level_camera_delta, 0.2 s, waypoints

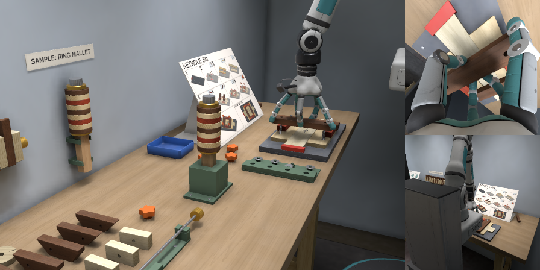R 320 386 1280, 0 100 0, 44 0 90, 43, tips 0 -31 145, 92 -33 143, 16 25 145, -16 24 145, -99 -34 140. Base. Camera 1309, 0 32 95, 100 1 0

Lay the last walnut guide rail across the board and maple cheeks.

R500507500499498500485t500529484i499503501m502474489r500475489l499502500 B500500500
